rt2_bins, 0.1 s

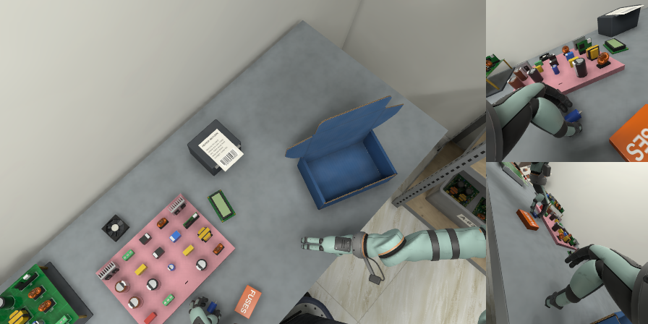R 351 -162 58, 22 26 -94, 60 72 34, 67, tips 12 -1 105, 18 79 105, 4 79 105. L 365 164 19, 10 -38 -92, -91 -41 7, 31, tips 12 -17 105, 18 -62 106, 3 -61 105. Base. Camera 346 69 1096, 29 -16 -94, -50 -86 0

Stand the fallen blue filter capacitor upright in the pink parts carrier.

0 128 128 128 128 128 128 42 128 128 128 128 128 128 128 128 128 128 128 128 119 115 130 155 128 128 128 128 128 128 128 128 128 128 128 128
